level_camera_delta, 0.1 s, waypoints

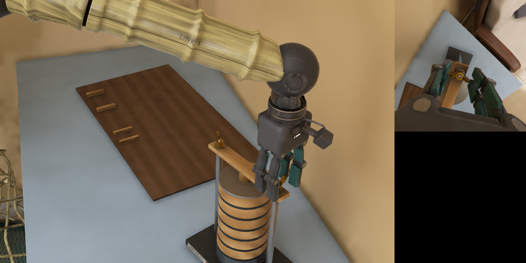R 147 647 749, -1 100 0, -76 0 -65, 48. Base. Camera 942, 0 58 81, 100 0 0

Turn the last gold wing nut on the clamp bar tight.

R500499501500470500500
